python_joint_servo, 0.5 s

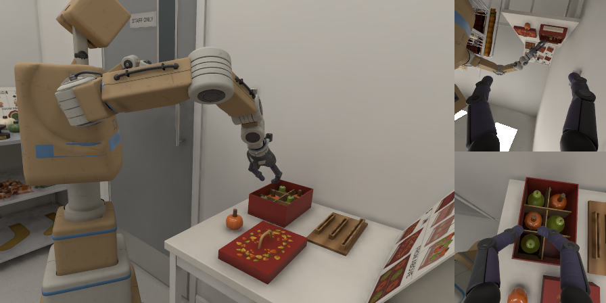R joints 112 37 -130 93 -27 2 -156, 563 -221 118, 49 35 -80, 57 -82 -1, 24, tips 0 -20 146, 0 20 147. L joints 32 82 5 118 -55 50 8, 333 264 367, 23 -91 -35, 91 32 -26, 126, tips 0 75 146, 0 -74 147. Torso joints 498. Base. Camera 45 -1024 450, 40 88 -25, 91 -40 5
right.servo_j([1.958, 0.646, -2.264, 1.616, -0.477, 0.027, -2.714])
right.gripper.move(0.024)
right.move_thumb(0.000, -0.020, 0.146)
right.move_index(0.000, 0.020, 0.147)
left.servo_j([0.555, 1.439, 0.092, 2.062, -0.955, 0.867, 0.133])
left.gripper.move(0.126)
left.move_thumb(0.000, 0.075, 0.146)
left.move_index(0.000, -0.074, 0.147)
torso.move(0.498)
base.move(0.000, 0.000, 0.000)

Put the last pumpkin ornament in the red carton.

right.servo_j([2.040, 0.799, -2.175, 2.048, -0.886, -0.227, -2.234])
right.gripper.move(0.023)
right.move_index(0.000, 0.019, 0.147)
left.servo_j([0.552, 1.438, 0.094, 2.063, -0.956, 0.864, 0.131])
base.move(0.000, 0.000, -0.001)
